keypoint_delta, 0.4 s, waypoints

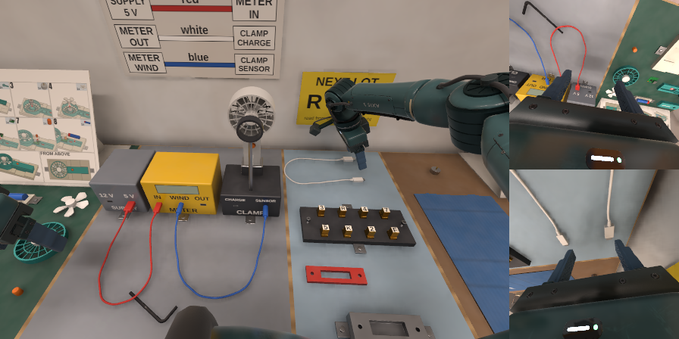R 293 451 557, 42 90 4, -9 0 100, 73. L -339 330 203, 2 97 26, -100 1 4, 79. Base. Camera 495, 0 67 74, 100 0 0

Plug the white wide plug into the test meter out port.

R492537516492500496506500488 L500500500
